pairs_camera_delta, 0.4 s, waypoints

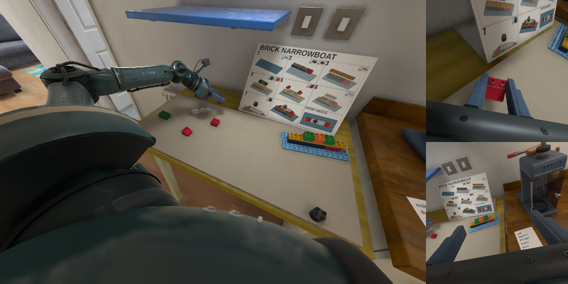R 415 40 11, 32 -38 87, 93 30 -21, 110. L 35 -196 632, 80 29 53, 19 71 -67, 30. Base. Head 41 47. Camera 423, 0 -68 -73

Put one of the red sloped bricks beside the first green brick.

R: position x=+0 y=+0 z=+0 | L: position x=+122 y=+55 z=-60 rotation rx=+0.2 ry=+7.8 rz=+8.0 grip=-29 | base forward=+0 left=+0 turn_left=+0.0 | head pan=-0.1 tilt=+0.0
